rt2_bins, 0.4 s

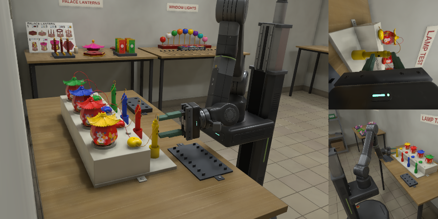R 585 272 112, 99 -13 -9, 9 -1 100, 48. Base. Camera 977 973 460, -46 -82 -34, -88 48 5

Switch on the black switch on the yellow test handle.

0 95 131 146 128 128 128 62 128 128 128
